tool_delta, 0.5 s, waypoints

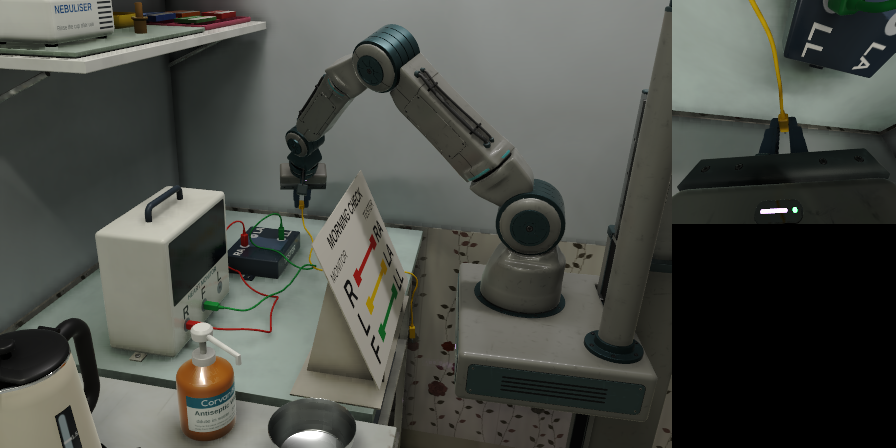R -77 548 1487, -6 87 49, -99 -1 -11, 13. Base. Camera 645, 1 38 93, 100 -2 0

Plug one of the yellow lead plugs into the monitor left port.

R374550357474471472487 B500500500
